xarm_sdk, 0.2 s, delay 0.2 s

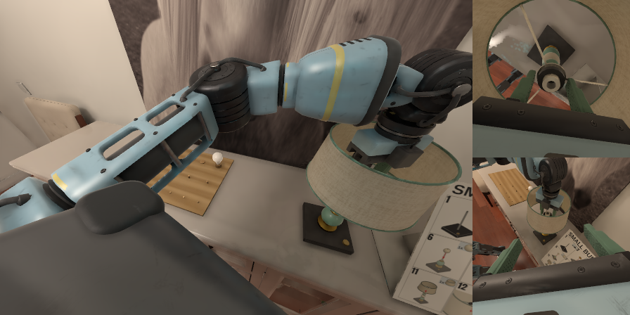R 406 -276 467, 36 75 -56, 93 -22 31, 110. L 508 -40 233, 1 0 -100, 69 -72 1, 55. Base. Head 35 41. Camera 150 49 505, 62 44 -65, 58 -82 0
right.set_servo_cartesian([406.5, -276.5, 467.0, 150.9, -50.4, 100.1])
right.set_gripper_position(850)
left.set_servo_cartesian([508.0, -40.0, 233.2, 179.6, -0.1, 43.9])
left.set_gripper_position(425)
base.move(0.0, 0.0, 0.0)
head.move(35.4, 40.8)

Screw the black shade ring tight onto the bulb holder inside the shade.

right.set_servo_cartesian([406.4, -276.5, 467.0, 150.9, -50.4, 100.1])
left.set_servo_cartesian([508.1, -39.9, 233.3, 179.6, 0.0, 46.1])
